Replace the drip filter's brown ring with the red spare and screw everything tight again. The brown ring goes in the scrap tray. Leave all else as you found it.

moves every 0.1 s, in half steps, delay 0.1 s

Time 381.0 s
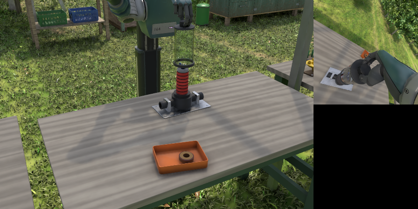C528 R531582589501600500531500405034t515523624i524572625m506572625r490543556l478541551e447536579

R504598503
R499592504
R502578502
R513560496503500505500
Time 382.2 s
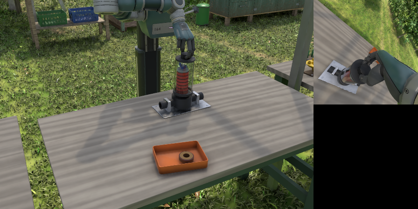C528 R534615587496600503542504409034t515523624i524572625m506572625r490543556l478541551e451554570

R492500509500468500500
R495500507499468496500
R495500507499468494500
R495502507497468493500
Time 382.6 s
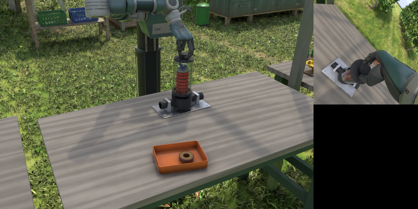C528 R532615588497600502565504424034t516523624i524572625m506572625r490543556l478541551e442558571

R495504505497466493500
R499502504499466496500
R502500502500470498500
R501498504500482500500
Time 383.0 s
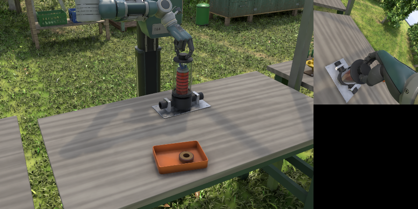C528 R531616589500600500581500442034t517523624i524572625m506572625r490543556l478541551e433562574

Rt498528491
hold
hold
R501500506500542500500
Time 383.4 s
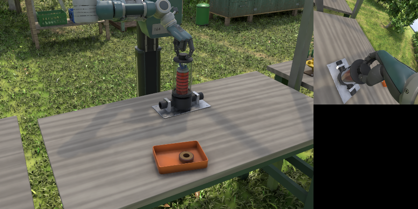C528 R531616589500600500585500448033t518523624i524572625m506571625r490543556l478541551e431563574

R501500506502584502500t496528491m501487496
R501502504500608502500
R500502502500618502500t502527492m500484495
R500500502500622502500e638438501
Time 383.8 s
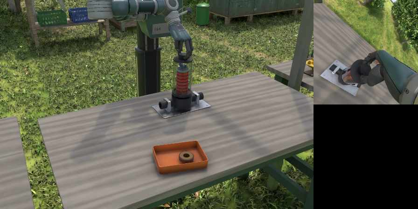C528 R532616589500600501551501414033t512524624i525571625m507573625r490543556l478541551e446559570

R498500502500624502500e625424519
R498500502498624502500t505528491i497486497m499485495
R498500502500622502500e583490510
R498500502500622500500
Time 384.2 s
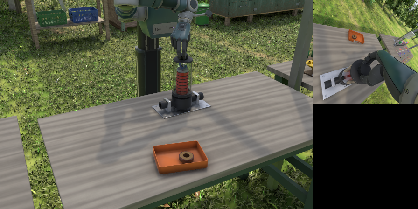C528 R532616589501600500455501411034t513523624i525571625m507573625r490543556l478541551e472548572

R497500504500622500500
R497500504502622500500t505529491
R497500504502622500500e507512497
R497498504500622500500
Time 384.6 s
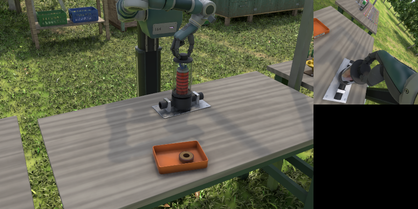C528 R532616589500600500402500478034t514523624i525571625m507572625r490543556l478541551e481550572

R497498504500622500500
R497498504502620498500
R499498504502620498500e441506490
R499498504500622498500
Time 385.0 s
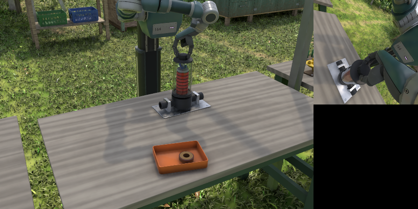C528 R532617589500600500421500561034t515522624i524571625m507571625r490543556l478541551e477552571

R499498504500622498500
R499498504500622498500e402496504
R501498504500622498500
R501498504500622498500t506530490
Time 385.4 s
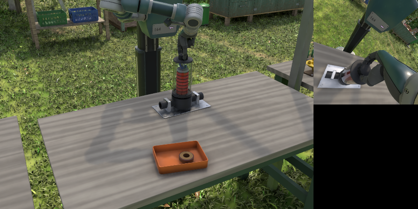C528 R531617589499600500498500600034t514522624i524571625m507572625r490543556l478541551e460551570

R501498504501622496500
R502498502501622496500e406460543
R502498502500622498500
R503496505500588498500
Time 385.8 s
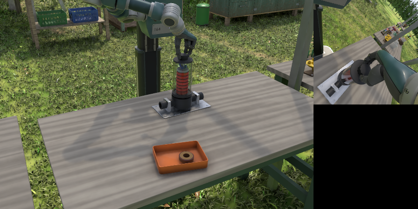C528 R531617589499600501576500565034t515523624i524571625m507572625r490543556l478541551e439545577

R503496505499538496500
hold
R501496504498500498500
R501498504t505526492i497487497m499488496
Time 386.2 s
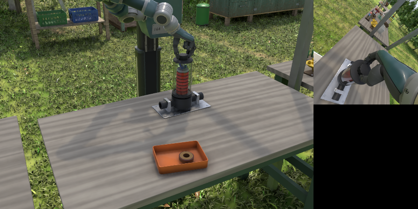C528 R531617589500600501591500541034t515523624i524571625m507572625r490543556l478541551e435538582

R503498505498496498500t502512498i499494499m500494499
R503498505498492500500t500499500i501500500m501500500
R502498502500490500500i501501500m501501500
R501498504500488500500t499499500i500502500m500502500
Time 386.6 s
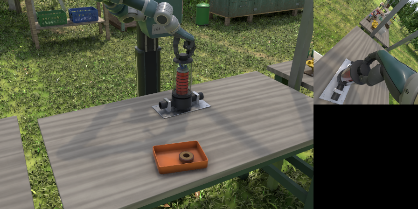C528 R531617589500600500590500544037t516520625i525572626m507572625r490543556l478541551e435538582

R500500502498458500500t499499500i500503500m500503500
R502500502498414500500t500497500i500504500m500504500
R502502500500388500500t500494500i500505500m500506500r500498504l500500503
R504500501500380500500t500496500i499504500m499503500l500499503
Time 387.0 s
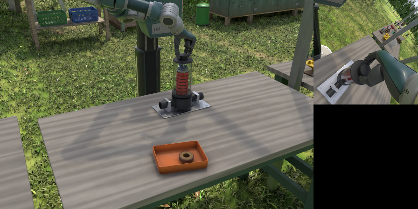C528 R531617589500600500571500570041t515519625i525575626m507575625r490543556l478541551e438545577

R501500504498380502500r500498507l501498506e600520472
R501500506498380502500r500500504l500499504
R499500506498380502500r500500503l500500503
R500500502498380502500t500501500r500500502l500500502
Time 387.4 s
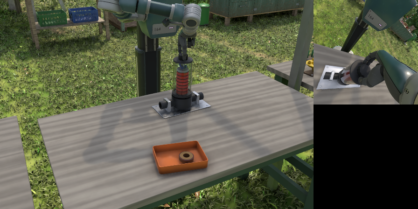C528 R531617589501600500481500598049t515515625i524578626m506579625r490541562l478540557e458551570

R500500502498380502500r500500502e586498504
R502500502498380502500r500500502e580464519
R502500502498380502500r500500502l501500501e570442532
R499498504498382502500e550452529
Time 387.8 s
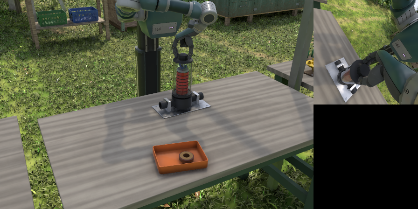C528 R531617589501600501413500549048t515515625i524578626m506579625r490541565l478540558e476550571

R500500502498382502500r500499501e532456528
R500500500498380500500l500499501e514458525
R500500502498380500500
R499500504498382500500e475482504
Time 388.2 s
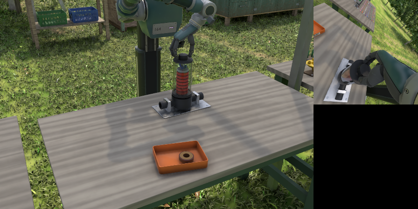C528 R531617589500600500407501464048t515515625i524578626m506579625r490540566l479539559e483539577

R500500502498382500500e462466512
R502498502500382500500e443464513
R501498504500380502500
R500500502498380500500
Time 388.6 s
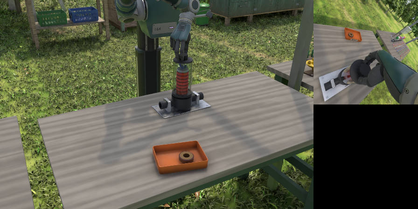C528 R531617589500600501467501405048t515515625i524578626m506579625r490540566l479539560e475533579

R500500502500382500500
R502500502500382500500
R502500502500386498500
R502500502500394498500
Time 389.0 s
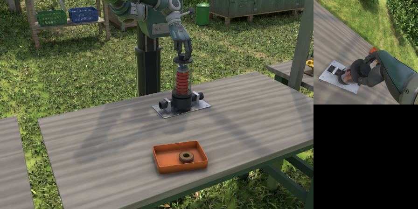C528 R531617589499600501551501414048t515515625i524578626m506579625r490540566l479539560e451539577

R502498502498416498500e410538515
R504498501498454498500
R504498501500486498500
hold
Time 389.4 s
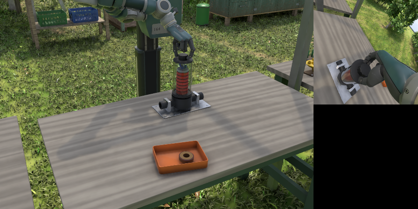C528 R531617589500600499586500449048t515515625i524578626m506579625r490540566l479539560e433546579

hold
hold
hold
R499502504
hold
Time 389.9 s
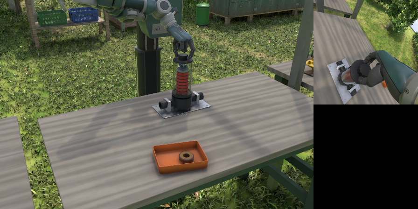C528 R531617589501600500586500449048t515515625i524578626m506579625r490540566l479539560e432547579

hold
hold
R502498502500504500500t500505500i500495500m500495500
R502498502500508500500
R502500502500510500500t500505500i500495500m500495500
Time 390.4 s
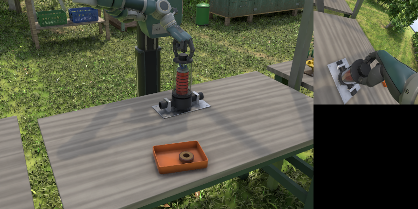C528 R531617589501600500586500448048t515515625i524578626m506578625r490540566l479539560e432547579

R502500502500518502500t500505500i500499500m500495500
R499502504500552502500t500504500m500500499e547490486
R499502504500588502500t500504499i500497499m500497499
R501500504500608500500t501514496i499490498m500491497r500500498l500501498
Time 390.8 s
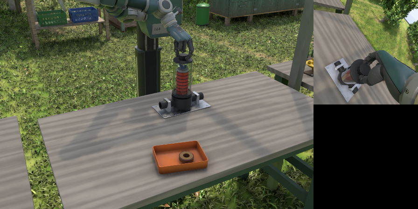C528 R531617589500600500573500432037t515522625i524575626m506574626r490540566l479539560e437546577

R504500503500616500500t503524493i498484497m500486496r500500497l501500497e634458496
R502500502500620502500t504528491i498484496m499485495l501501497
R500498502500620502500t505529491i498484497r500500497l501501497
R500498502500620502500r500500497e599482517
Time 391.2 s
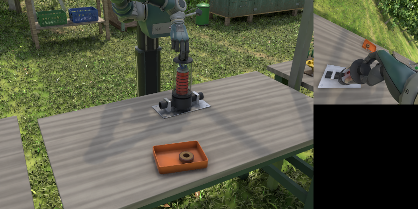C528 R531617589501600501501501400034t514523624i524572625m506571625r490540563l479539557e464538576

R500498502500620500500t504527492i498486497m500488496l500500498
R500498502500622500500t504525493i498488497m500490497r500500497l500500498e559498512
R500498500502620500500t503522494i498489497m500492498l500500498
R500498502500620500500t503519495i498491498m500493498r500501497l500501498
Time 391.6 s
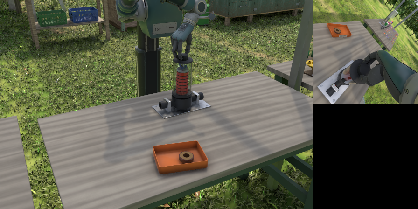C528 R531617589501600500423501436033t514522624i525571625m506570625r490540560l479540554e481537578

R500498502500620500500t503517496i498492498m500494498l500501498e505514493
R498498502502620500500t504516496r500501498
R498498502502620498500i499493498m500495498
R498498502500620498500t503517496r499501499l500501499e456508486
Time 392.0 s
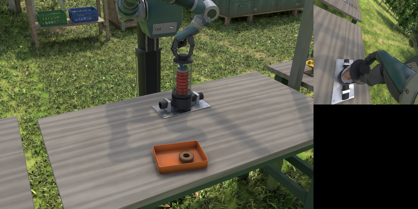C528 R532617589500600500401500517034t514522624i524571625m506571625r490541557l478541552e483540577

R498498502500620498500t503521495i499492498m500494498
R498496502500620498500t504524494i498490498m500492498r499501499
R498496502502620498500t505525494r500502499e417494498
R498496502502620498500t505524494
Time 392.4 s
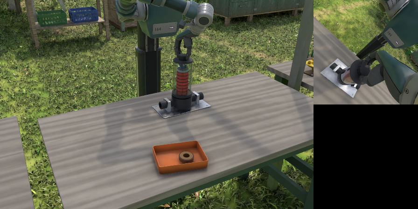C528 R532618589500600500449500586034t513521624i524571625m506571625r490542556l478542551e472541575

R498496502500622498500t505523494
R497498504500622498500t505521495i499490498
R497498504500620498500t506520495i499491498m501493497e395494523
R499498504500620498500t506519496m501493498e404490530
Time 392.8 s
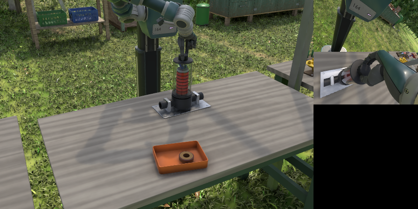C528 R531618589499600500534500594034t513522624i523571625m505571625r490543556l478542551e452537577

R499496504500618498500t506518496
R499496506500580498500t506518496
R501496506498534498500
hold
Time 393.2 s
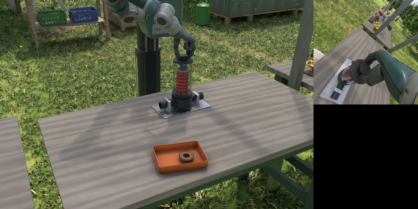C528 R531618589499600501590500544034t513523624i524572625m506572626r490543556l478542551e439530585

hold
R501500504500500500500
hold
hold
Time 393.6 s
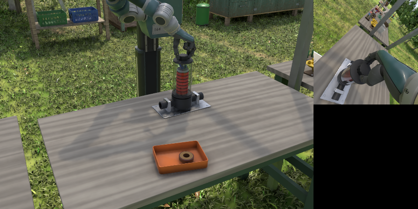C528 R531618589499600501592500540034t514523624i524572625m506572626r490543556l478542551e439529586

hold
Rt505516496i498491498m500493498
R501498506498494498500t503508499i499496499m500497499
R501496508498482498500t499500500i501500500m500501500e487530484
R499496506498450498500t500499500i500501500e494560463
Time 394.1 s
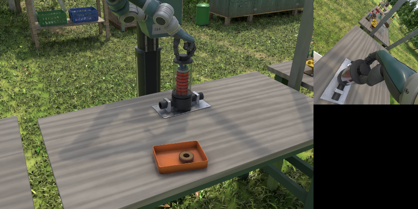C528 R531618589499600501591500541035t515522624i523572625m506572625r490543556l478542551e439530586

R499498504496416499500t500499500i500502500m500502500
R502500502498394500500t500499500i500503500m500502500
R502500502498384500500t500497500i500504500m500503500
R502500502500380500500t500494500i500504500m500505500r500500503l500500502
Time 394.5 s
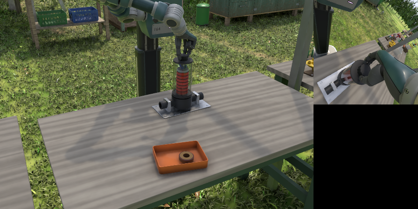C528 R531617589500600500549500587040t515519625i524575625m506575626r490543556l478542551e444542577

R499500504498378502500r500498506l501498505
R499500504498378502500t500497500m500502500r500499504l500498503e601510489
R499500504498380502500r500498505l501498505e597494502
R499500504498380502500t500501500r500499504l500500503e588488509
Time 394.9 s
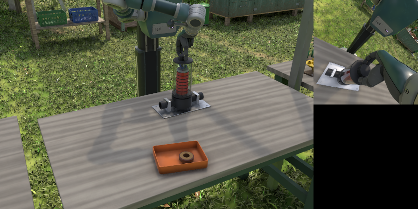C528 R531617589501600500463500593049t514514625i524578625m506579626r490542561l478540555e463547572

R500500502498380502500r500498503
R500500502498378502500r500500502l500500502
R500500502498378500500r500500502e542490513
R500500502496380499500e529472519
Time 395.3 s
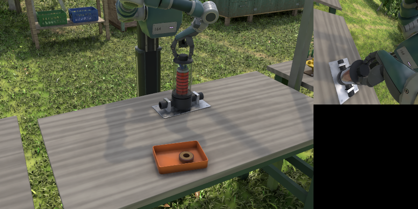C528 R531617589500600501405500531048t515515625i524578625m506579626r490540565l478540558e479546573

R500500502496380499500e517448529
R500500502498380502500l501499501e502450527
R500498502498380502500
R500500502500380500500e458488499
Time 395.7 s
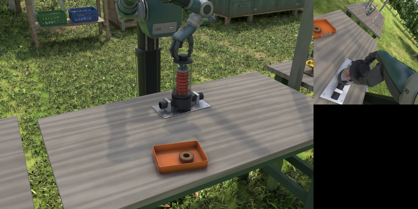C528 R531617589500600500416500446048t515515625i524578625m506579626r490540566l479539560e482538578

R500500502500380500500
R500500502498380500500e418498492
R502500502498380500500e395520484
R501498504500380500500
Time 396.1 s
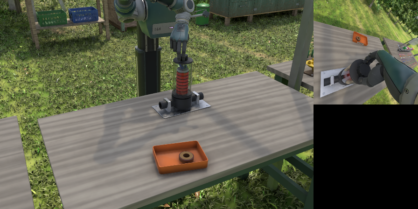C528 R531617589500600500488500401048t515515625i524578625m506579626r490540566l479539560e470536577

R502500502500382500500
R502500502498386500500
R502500502498394498500e378548516
R502498502500414498500
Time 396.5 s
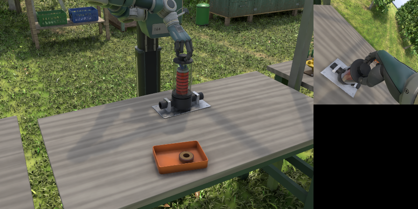C528 R531617589499600500567500426048t515515625i524578625m506579626r490540566l479539560e443545576

R502496500500454498500
R504500501500486498500
hold
R502500502
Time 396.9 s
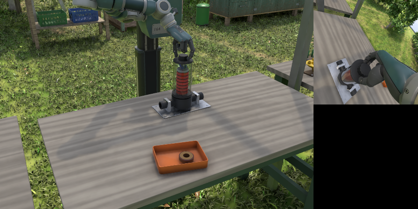C528 R531617589500600500586499449048t515515625i524578625m506579626r490540566l479539560e432549578

Rt500505500i500495500m500495500
R500500502500506500500m500494500
R500500502500510500500t500505500i500495500m500494500
R502500502500512502500t500505500i500499500m500494500
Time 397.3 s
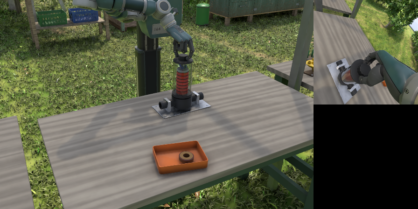C528 R531617589501600500585499447041t515518625i524575625m506575626r490540566l479539560e432549578

R501500504500526502500t500505500m500499500
R499502504502562502500t501506498i499496499m500496498l500500499
R499502504502594500500t502516496i499490498m500490496r500500497l500500498
R502500502500612500500t503523493i498485497m500485495l501500497
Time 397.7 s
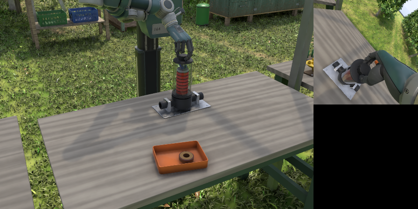C528 R531617589500600501563501422036t514523624i524574625m506574626r490540566l479539559e438547576

R502500502500618502500t503526492i498484496m499485495r500500497
R502498502500620502500t504527491r500500497l501501497
R500498502500620502500t504528491i498485496r500500497e615470517
R500498502500620502500t504527492i498485497m500487496r500500497l500500498e600452535
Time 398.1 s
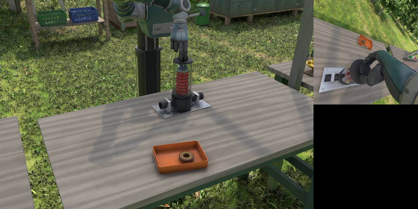C528 R531618589501600501483501401033t514523624i524572625m506571625r490540562l479539556e465541574

R500498502500622502500t503524494i499488498m500490497r500500497l500500498e580466532
R500498502500622500500t503525493l500500498
R500498502500620500500t502520495i499490498m500492497r500501497l500501498
R500498502500620500500t503519495l500501498e519516495
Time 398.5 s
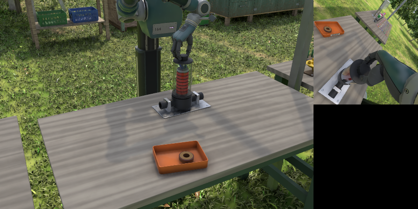C528 R531618589501600500413501450034t514522624i524572625m506571625r490540559l479540553e482536579

R498498502502620500500t503518496i498491498m500493498
R498498502502620500500t503517496i498492498m500494498r499501499l500501499
R498498500502620500500t503516496l500501499
R498498502500620498500i499493498r499501499
